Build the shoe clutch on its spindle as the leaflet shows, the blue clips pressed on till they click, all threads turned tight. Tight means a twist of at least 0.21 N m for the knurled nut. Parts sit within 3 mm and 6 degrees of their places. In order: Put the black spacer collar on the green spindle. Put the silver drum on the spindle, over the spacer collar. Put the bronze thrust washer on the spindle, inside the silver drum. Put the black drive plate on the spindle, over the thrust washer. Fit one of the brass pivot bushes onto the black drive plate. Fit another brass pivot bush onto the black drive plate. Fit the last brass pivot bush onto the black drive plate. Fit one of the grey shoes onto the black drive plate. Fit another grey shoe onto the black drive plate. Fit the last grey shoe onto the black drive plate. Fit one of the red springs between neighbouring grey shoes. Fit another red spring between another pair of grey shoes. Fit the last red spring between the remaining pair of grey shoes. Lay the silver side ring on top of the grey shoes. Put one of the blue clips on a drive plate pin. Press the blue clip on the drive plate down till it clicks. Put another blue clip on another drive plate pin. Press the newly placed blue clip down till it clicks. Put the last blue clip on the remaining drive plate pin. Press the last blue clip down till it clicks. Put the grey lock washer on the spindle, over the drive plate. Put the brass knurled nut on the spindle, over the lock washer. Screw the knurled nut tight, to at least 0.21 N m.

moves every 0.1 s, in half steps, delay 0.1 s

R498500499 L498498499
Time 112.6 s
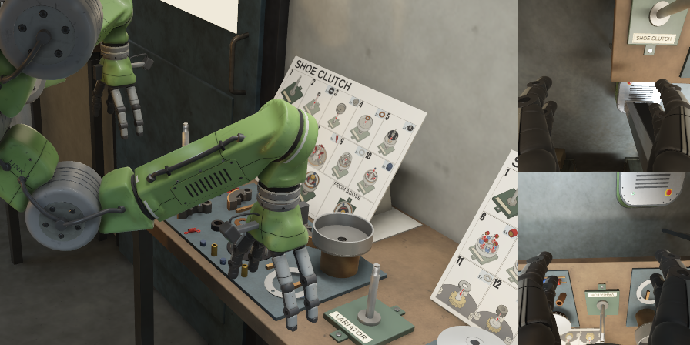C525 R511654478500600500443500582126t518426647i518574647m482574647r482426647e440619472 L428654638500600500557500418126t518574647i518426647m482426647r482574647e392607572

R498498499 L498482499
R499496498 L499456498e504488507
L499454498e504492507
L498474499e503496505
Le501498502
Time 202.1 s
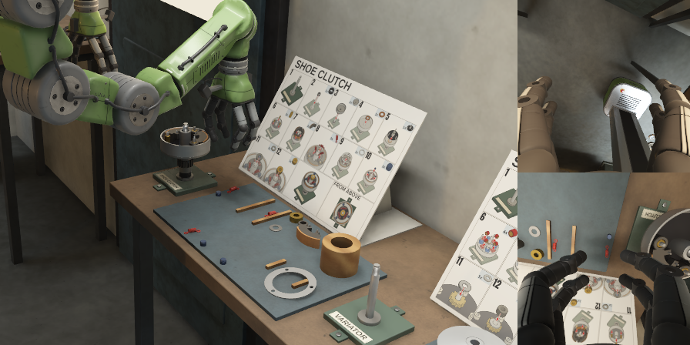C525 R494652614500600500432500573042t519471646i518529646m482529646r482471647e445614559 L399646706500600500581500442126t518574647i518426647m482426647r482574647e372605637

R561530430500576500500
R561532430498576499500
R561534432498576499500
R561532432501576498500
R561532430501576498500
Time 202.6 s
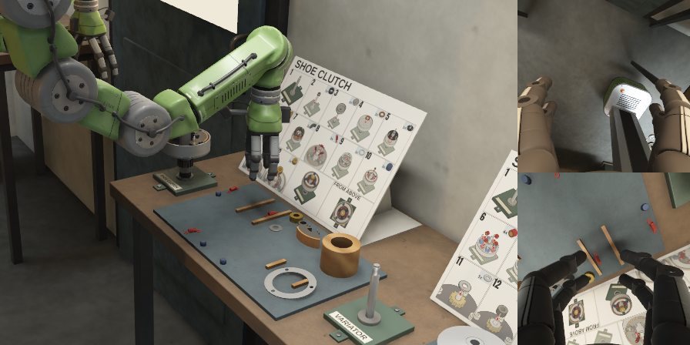C525 R510661596499600500494500600042t519471646i518529646m482529646r482471647e451620552 L399646706500600500581500442126t518574647i518426647m482426647r482574647e372605637

R561532430501576498500
R561532432500578500500
R560532434500576500500
R558532435499572498500
R552528442499566498500
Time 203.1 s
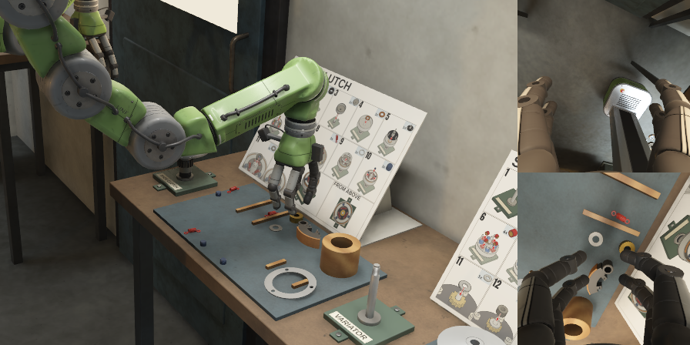C525 R527670579499600500560501580042t519471646i518529646m482529646r482471647e459623546 L399646706500600500581500442126t518574647i518426647m482426647r482574647e372605637

R538520454501550498500
R523512469501534498500
R511506482501518498500
hold
hold
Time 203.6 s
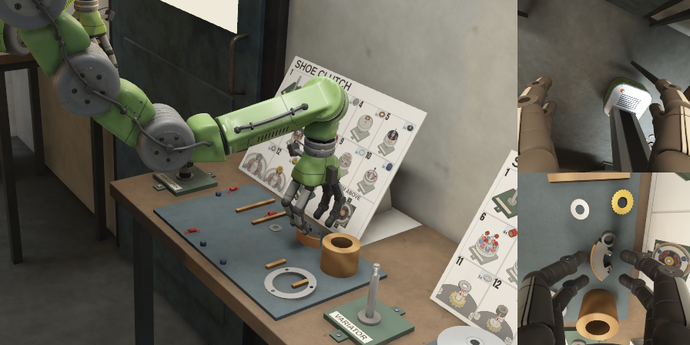C525 R535675570500600501583500556042t519471646i518529646m482529646r482471647e463622542 L399646706500600500581500442126t518574647i518426647m482426647r482574647e372605637

hold
hold
R494504498498500499500
R492510500
R494514500
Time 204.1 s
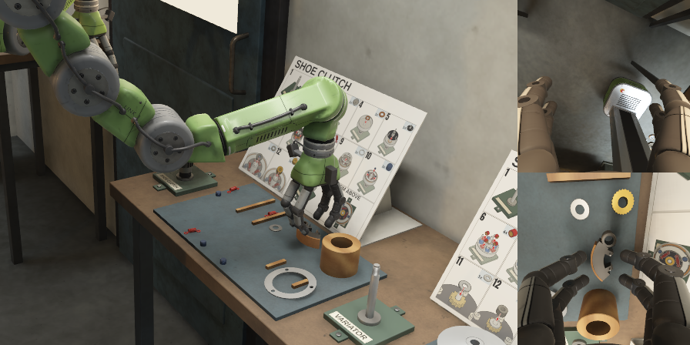C525 R534675570500600500583500556042t519471646i518529646m482529646r482471647e463622542 L399646706500600500581500442126t518574647i518426647m482426647r482574647e372605637

R496516499t500502500i500498500m500498500r500503500
R498520499t500507500i500492500m500492500r500508500
R498518499t500511500i500489500m500488500r500512500
R499510498t500511500i500489500m500489500r500511500
Rt500501500i500497499m500497499r500504499
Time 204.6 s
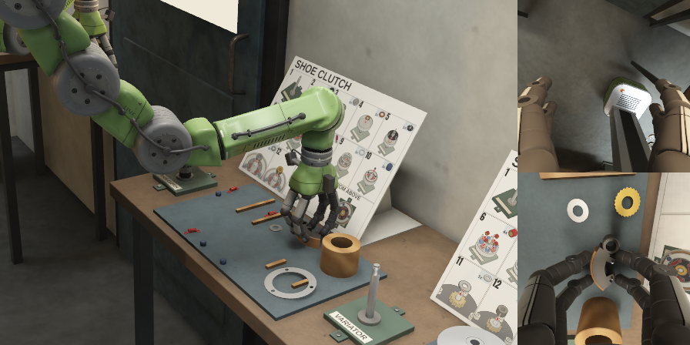C525 R534680570500600500583500556026t519479647i518521647m482521647r482479647e462623542 L399646706500600500581500442126t518574647i518426647m482426647r482574647e372605637

Rt500506497i500489495m500488495r500512495
Rt500512494i500479491m500479490r500520491
Rt500515494i500477490m500477490r500522490
Ri500478491
R498498499t500513495m500479492
hold
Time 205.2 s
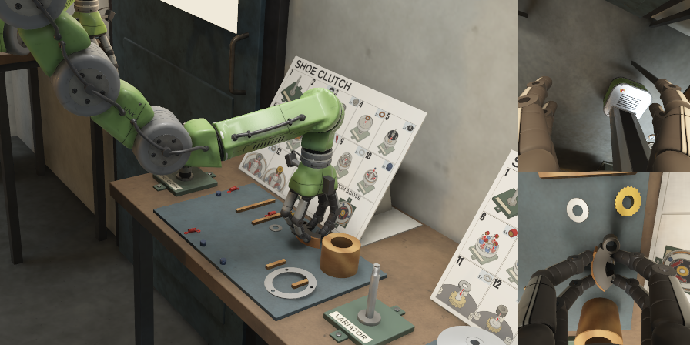C525 R534680570500600500583500556024t519481645i518520645m482519645r482481646e462623542 L399646706500600500581500442126t518574647i518426647m482426647r482574647e372605637

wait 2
R499490498
R496478499
R485462510500498500500
R469450522500494500500
R442442544500490500500
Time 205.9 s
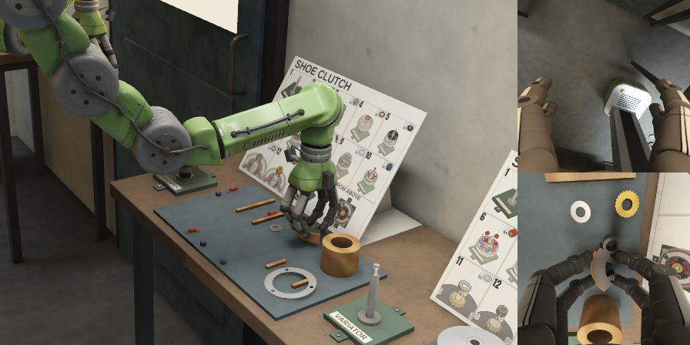C525 R532675572500600500582500557024t519481645i518520645m482519645r482481646e460624543 L399646706500600500581500442126t518574647i518426647m482426647r482574647e372605637

R421438561500488500500
R410436568500488500500
R408438570499486502500
R408438570499486502500
R410438570499486502500
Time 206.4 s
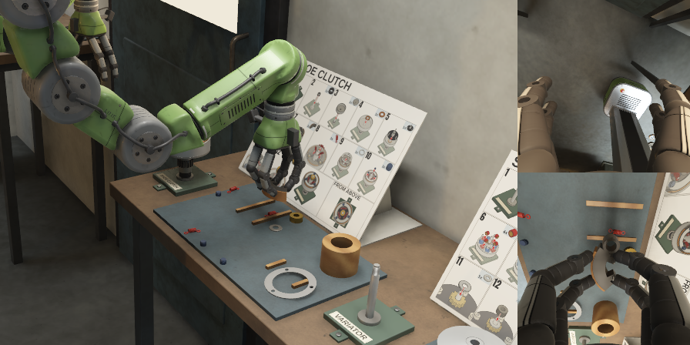C525 R513661586501600500576500564024t519481645i518520645m482519645r482481646e452625547 L399646706500600500581500442126t518574647i518426647m482426647r482574647e372605637

R408438570499486502500
R408438570499486502500
R406442569499486502500
R406448569501486502500
R403466572502486501500
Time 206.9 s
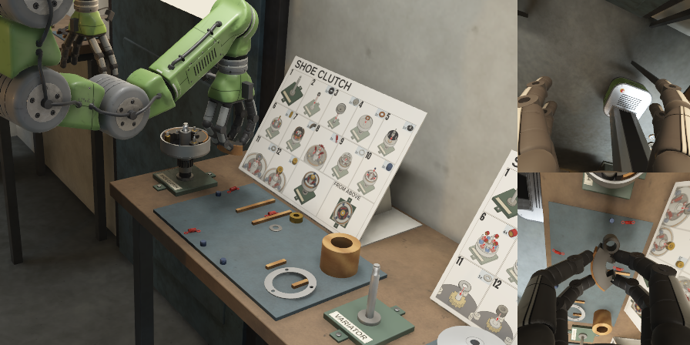C525 R487645606500600499567500574024t519481645i518520645m482519645r482481646e439609553 L399646706500600500581500442126t518574647i518426647m482426647r482574647e372605637

R402488574502486501500
R405508571499486502500
R416522562499488502500
R443530540502492501500
R472532517502496501500
